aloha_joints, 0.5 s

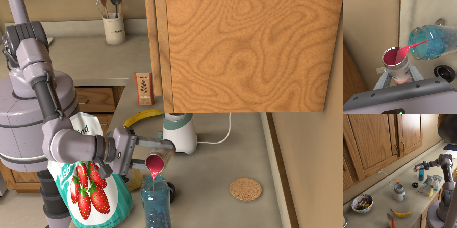R joints 58 62 68 54 82 114, 560 -407 229, 85 35 -38, -31 -25 -92, 50. Torso joints 286. Camera 690 -1199 861, -11 84 -53, 99 9 -6
[1.020, 1.080, 1.186, 0.947, 1.430, 1.992, 0.45, 0.286]

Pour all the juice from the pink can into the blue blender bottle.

[1.030, 1.125, 1.138, 0.941, 1.517, 2.028, 0.40, 0.286]
